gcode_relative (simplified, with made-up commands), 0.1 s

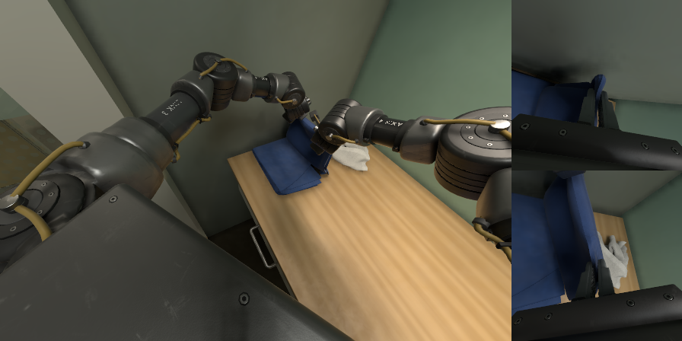R 707 88 1044, 74 8 -66, 63 -41 66, 6. L 819 258 1043, 77 20 -61, 63 -41 66, 7. Base. Head 32 52. Camera 115 40 1526, 53 32 -78, 52 -85 0

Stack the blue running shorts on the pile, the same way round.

T1 G91 G1 X-4.0 Y2.7 Z-4.3 A0.0 B0.0 C0.0 S5.2
T2 G91 G1 X-3.9 Y2.5 Z-4.2 A0.0 B0.0 C0.0 S4.4
